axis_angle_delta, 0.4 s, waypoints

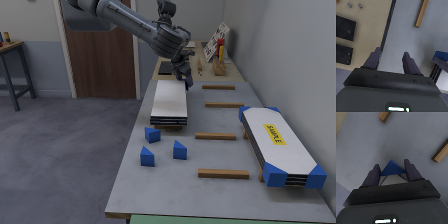R 415 58 86, 28 30 -91, 72 -70 0, 66. L 367 282 158, 38 4 -93, 11 -99 1, 62. Base. Camera 389 -1183 554, -5 88 -46, 100 6 0

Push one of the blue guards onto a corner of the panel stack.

right position: -0.8 -0.8 -0.1; rotation: -0.73 0.68 0.02 3.5; gripper: 5.6
left position: 0.0 0.0 0.0
base: 0.0 0.0 0.0
